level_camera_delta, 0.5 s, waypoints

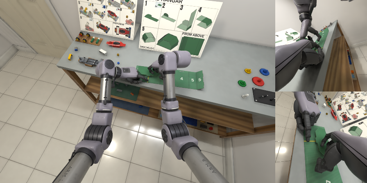R 117 609 404, 7 99 -8, -67 10 73, 25, tips 15 19 109, 23 74 110, 5 44 75, -11 40 66, -27 38 59. L -2 638 373, 39 92 0, -90 38 -20, 0, tips 33 -78 95, 27 -111 121, 5 -40 64, -11 -37 59, -27 -36 55. Base. Head -3 64. Camera 1401, 0 90 44, 100 0 0

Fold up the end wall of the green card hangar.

R499502499500500500499t500500500i500499500m500500500r500500500l500500500 L499506498499500503500t500500499i499513504m500500500r500501501l500500500 B500500500 E500500
